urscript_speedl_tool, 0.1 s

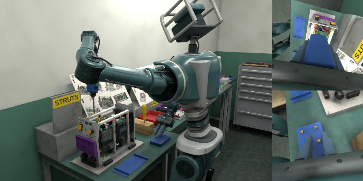R 124 633 1315, -51 64 -57, -75 0 67, 24. L -208 247 1062, 0 100 0, -81 0 59, 44. Base. Camera 1480, 0 26 97, 100 2 0

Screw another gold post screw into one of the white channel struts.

speedl(in_tool([-0.013, -0.004, 0.015, 0.00, 0.00, 0.00]), a=5) # right
rq_move(200) # right
speedl(in_tool([0.000, 0.000, 0.000, 0.00, 0.00, 0.00]), a=5) # left
rq_move(176) # left
set_base([0.000, 0.000, 0.00])
